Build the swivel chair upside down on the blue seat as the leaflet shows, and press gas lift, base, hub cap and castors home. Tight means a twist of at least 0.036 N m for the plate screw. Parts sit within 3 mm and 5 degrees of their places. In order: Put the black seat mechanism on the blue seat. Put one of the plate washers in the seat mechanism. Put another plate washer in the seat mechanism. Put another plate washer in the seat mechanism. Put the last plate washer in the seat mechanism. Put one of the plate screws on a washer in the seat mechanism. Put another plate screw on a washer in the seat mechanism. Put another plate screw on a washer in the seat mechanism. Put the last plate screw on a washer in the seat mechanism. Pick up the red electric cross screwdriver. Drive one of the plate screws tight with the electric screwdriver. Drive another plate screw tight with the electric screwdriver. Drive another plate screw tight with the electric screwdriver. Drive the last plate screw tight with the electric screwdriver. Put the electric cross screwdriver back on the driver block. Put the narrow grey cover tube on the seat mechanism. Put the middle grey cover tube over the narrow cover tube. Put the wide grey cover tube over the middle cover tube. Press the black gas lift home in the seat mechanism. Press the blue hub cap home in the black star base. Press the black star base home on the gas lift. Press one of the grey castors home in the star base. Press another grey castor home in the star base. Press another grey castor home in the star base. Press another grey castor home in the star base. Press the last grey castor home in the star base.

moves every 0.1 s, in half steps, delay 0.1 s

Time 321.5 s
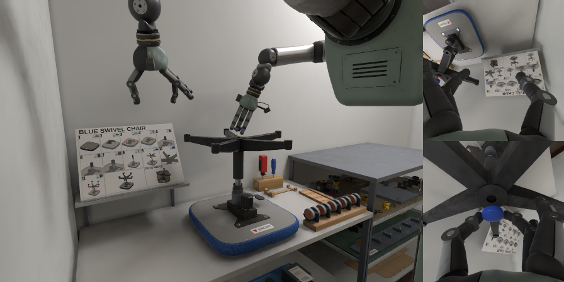C509 R528525501460591506485500401033t500473645i523578645m500524647r477577645e624444522 L457494419497593537401502485086t500552645i523397629m500449647r477397629e480428321

hold
R504504499
R504512501e496500499
R504520501
R502522501
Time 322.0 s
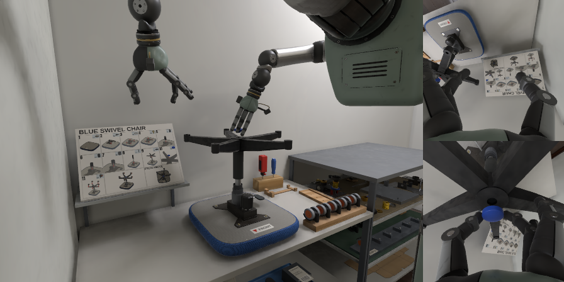C509 R528527501460591506485500401033t500473645i523578645m500524647r477577645e624444522 L457494419497593537401502485086t500552645i523397629m500449647r477397629e480428321

R504520501
R504512499
R504510499
R504508499
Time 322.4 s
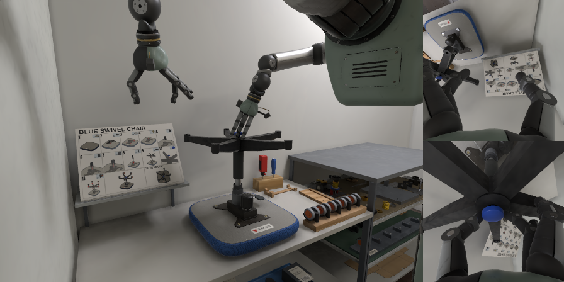C509 R528531501460591506485500401033t500473645i523578645m500524647r477577645e624446522 L457495419497593537401502485086t500552645i523397629m500449647r477397629e480428321

R502506499
R502504499
R502504499
hold
